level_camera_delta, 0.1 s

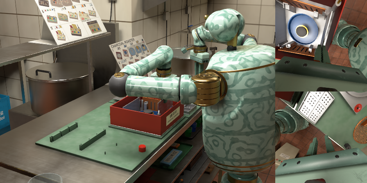R 315 530 1831, 1 100 0, -41 0 91, 25. L 114 566 1542, 3 100 6, 88 1 -48, 2. Base. Camera 1567, 0 32 95, 100 1 0

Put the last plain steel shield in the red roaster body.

R500500500 L501504501496500501498 B500500500
